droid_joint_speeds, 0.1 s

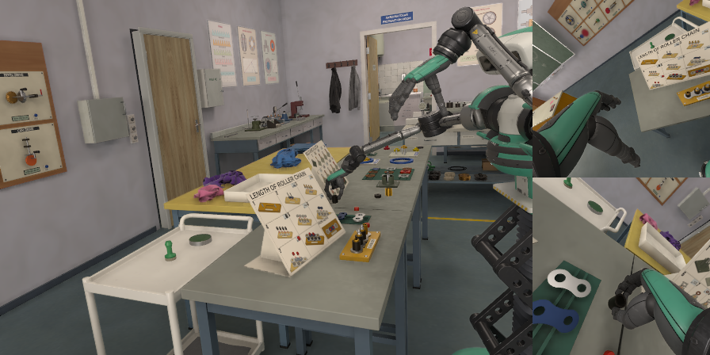R joints 78 59 -93 69 60 -42 48, 614 -453 73, 1 0 -100, 93 -36 1, 20, tips 15 30 124, 23 66 125, 6 65 125, -9 41 57, -21 41 52. L joints 96 69 -41 118 87 -110 44, 387 279 487, 0 0 -100, -100 0 0, 96, tips 15 12 123, 21 -106 124, 4 -106 125, -13 -107 122, -28 -104 102. Torso joints 299. Base. Camera 582 1341 584, 18 -96 -22, -98 -17 -9

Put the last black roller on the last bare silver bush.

[0.18, 0.19, 0.09, 0.80, -0.32, -0.51, 0.47, 0.94, 0.000, 0.000, 0.000, 0.000, 0.000, 0.000, 0.000, 0.000, 0.000, 0.000, 0.000, 0.000, 0.000, 0.000, 0.000, -0.01, 0.00, 0.00, 0.01, 0.00, 0.00, 0.01, 0.00, 0.000, 0.000, 0.000, 0.000, 0.000, 0.000, 0.000, 0.000, 0.000, 0.000, 0.000, 0.000, 0.000, 0.000, 0.000, 0.004, 0.000, 0.000, 0.00]
